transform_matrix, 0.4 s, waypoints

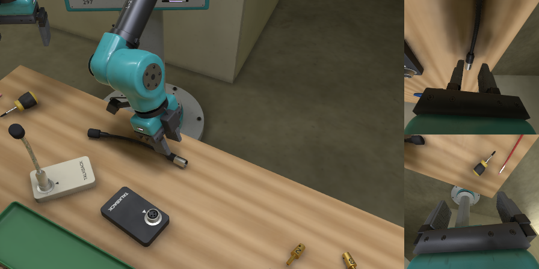R 626 -233 994, 0 0 -100, 0 -100 0, 94. L 823 71 857, 11 27 -96, -79 61 9, 31. Camera 1402 61 1557, -64 10 -76, 9 99 4
right matrix: 1.000 0.000 0.000 0.626 0.000 -1.000 0.000 -0.233 0.000 0.000 -1.000 0.994; gripper: 0.094
left matrix: -0.603 -0.791 0.106 0.823 -0.747 0.606 0.274 0.071 -0.281 0.087 -0.956 0.857; gripper: 0.031

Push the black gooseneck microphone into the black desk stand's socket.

left matrix: -0.603 -0.792 0.094 0.828 -0.745 0.601 0.289 0.079 -0.285 0.105 -0.953 0.821
